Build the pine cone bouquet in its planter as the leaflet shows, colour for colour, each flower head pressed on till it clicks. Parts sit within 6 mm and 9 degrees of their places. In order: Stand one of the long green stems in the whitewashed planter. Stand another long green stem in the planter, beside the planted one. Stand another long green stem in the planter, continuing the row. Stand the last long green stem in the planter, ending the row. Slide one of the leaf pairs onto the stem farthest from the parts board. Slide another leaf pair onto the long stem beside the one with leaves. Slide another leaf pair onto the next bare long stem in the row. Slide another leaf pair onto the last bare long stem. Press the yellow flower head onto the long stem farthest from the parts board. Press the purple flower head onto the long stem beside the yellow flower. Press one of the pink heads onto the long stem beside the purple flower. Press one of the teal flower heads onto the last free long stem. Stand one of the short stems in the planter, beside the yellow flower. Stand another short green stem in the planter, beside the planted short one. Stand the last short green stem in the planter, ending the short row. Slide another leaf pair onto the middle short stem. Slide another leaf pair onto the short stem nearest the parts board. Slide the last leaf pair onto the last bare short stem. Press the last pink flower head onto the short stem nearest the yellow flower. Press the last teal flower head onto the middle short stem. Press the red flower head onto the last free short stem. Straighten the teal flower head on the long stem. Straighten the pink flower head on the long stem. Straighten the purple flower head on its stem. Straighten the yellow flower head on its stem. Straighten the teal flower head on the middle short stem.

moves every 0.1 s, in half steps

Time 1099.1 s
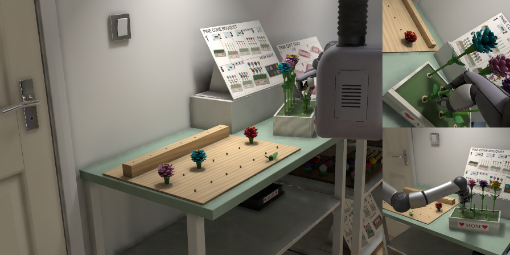C516 R602604704497600501408497540002t513527604i514545606m506537553r492536547e651570628

R499518499
hold
hold
hold
Rt502510497i501491497
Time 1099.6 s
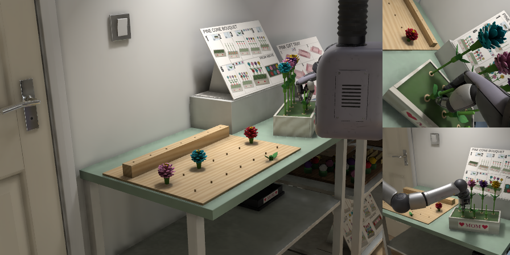C516 R602607704497600502408497540002t513527604i514545606m506537553r492536547e650571627

hold
hold
hold
hold
Rt501505499i501495499
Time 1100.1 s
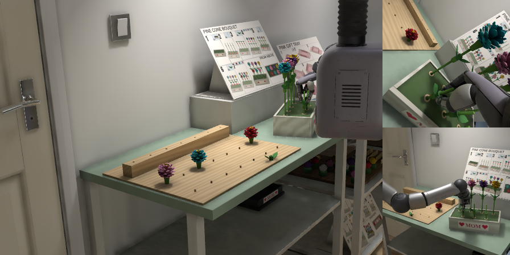C516 R602607704497600502408497540002t514527604i514546606m506537553r492536547e650571627

Rt499500500i501500500
Rt500498500i500501500
Rt500497500i499503500
Rt501497500i499505500
Rt500494500i498514499m500500502r500499502
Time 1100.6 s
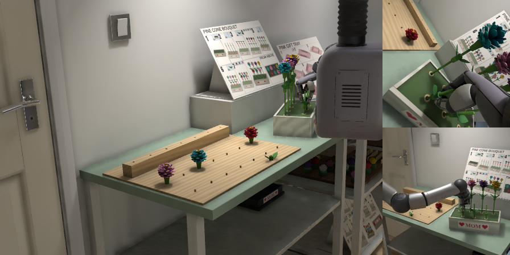C516 R602607704497600502408497540006t514523605i514546606m506537553r492536547e650571627

Rt499493500i498516498m500500505r500499504
Rt499497500i499509498m500498504r500498505
Rt499502500i499502500m500499505r500499505
Ri500498501m500500505r500499504
Rt500503500i500498500r500500503
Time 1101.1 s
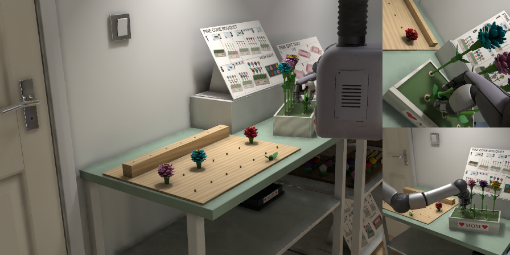C516 R602607704497600502408497540015t513520605i512558605m506536559r492534553e650571627

Rm500500502
Rm500500501
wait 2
R499486499
R499472499
R499450499
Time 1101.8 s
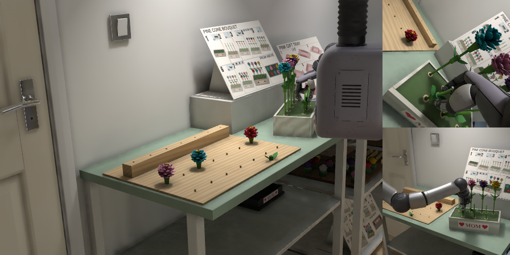C516 R602605704497600502408497540012t513522605i512557605m506536562r492534555e651570628

R501436496e499488504
R515426481e509490492
R531428463e520498478
R549454455e531502463
R554482455e530508460
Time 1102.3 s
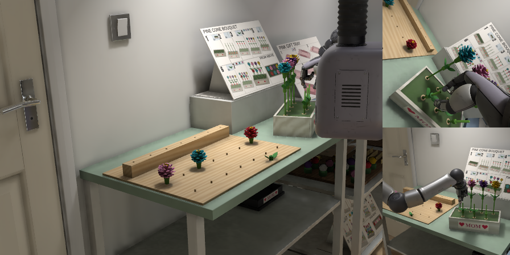C516 R607592699497600502408497540012t513522605i512557605m506536562r492534555e653568625

R547500462
R535502473
R519500482
R508498491
hold
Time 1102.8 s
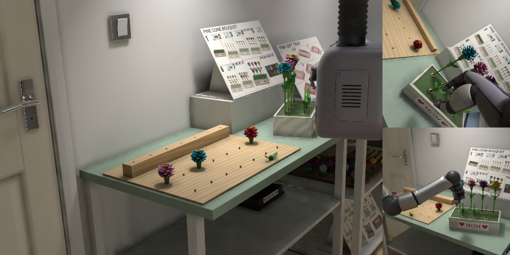C516 R613592695497600502408497540012t513522605i512557605m506536562r492534555e657570619

hold
B499499500
B495492500
B487480500
B478466501
B472458501
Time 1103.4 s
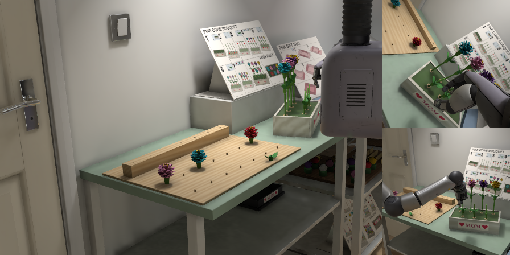C516 R619592700498600502408497539012t513522605i512557605m506536562r492534555e664570625

B472457501
B476464500
B484475500
hold
hold
